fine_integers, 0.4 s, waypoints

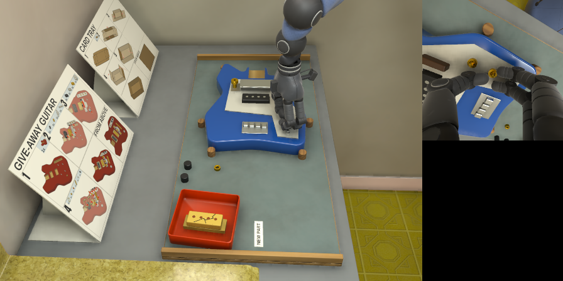R 682 -249 60, -1 0 -100, -61 79 1, 8, tips 0 -18 159, 15 16 161, -15 9 158. Base. Camera 490 762 911, 29 -68 -67, -93 -35 -5
68179,-24937,6045,10070,-29627,-83,845,0,-1845,15870,1517,1646,16087,-1517,854,15841,0,0,0

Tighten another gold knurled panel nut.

67704,-24704,6097,19761,-24355,-33,1715,0,-2113,15871,1517,1935,15980,-1517,1784,15941,0,-4,0
